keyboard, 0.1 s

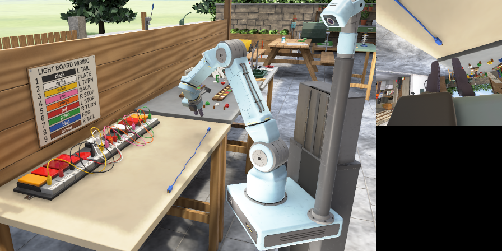R 62 509 1613, 31 85 42, -81 0 59, 22. Base. Camera 1460, 0 33 94, 100 0 0

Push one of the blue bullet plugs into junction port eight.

> d11 f9 i3 q4 l2
